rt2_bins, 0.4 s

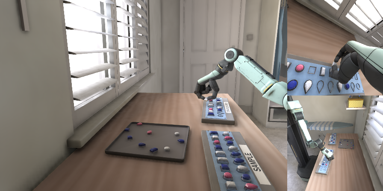R 565 -301 51, 0 1 -100, 95 -32 -1, 4, tips 22 38 129, 24 68 131, 8 53 80, -13 50 71. Base. Camera 534 831 333, 31 -93 -22, -95 -31 -3

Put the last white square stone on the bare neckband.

0 115 63 126 127 127 172 255 128 128 128 128 128 128 128 128 128 128 128 128 128 128 128
